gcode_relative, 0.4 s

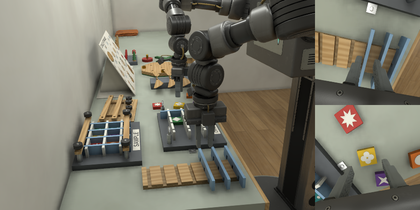R 444 -149 834, 0 0 -100, -39 -92 0, 57. L 485 330 851, 0 0 -100, -100 7 0, 24. Base. Camera 735 1076 1304, -14 -91 -39, -98 17 -4

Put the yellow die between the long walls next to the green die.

T1 G91 G1 X0.2 Y-0.2 Z-34.6 A0.0 B0.0 C-0.5 S57.4
